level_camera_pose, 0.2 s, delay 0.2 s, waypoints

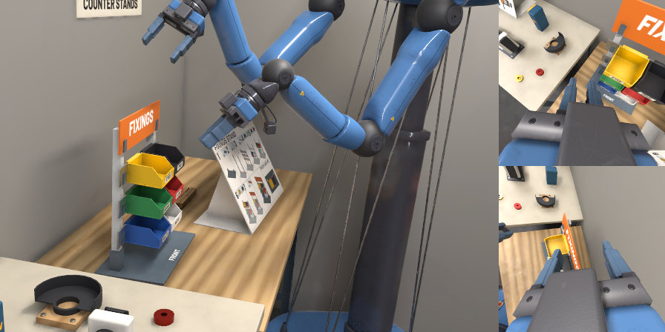R -207 141 1342, -51 71 -49, -86 -43 27, 74. L -70 323 1176, -67 68 -29, -27 15 95, 22. Base. Camera 695, 2 30 95, 100 -8 0
R448535586449571451414457527074 L482581544433568471473515595022 B500500500

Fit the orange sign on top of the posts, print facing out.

done
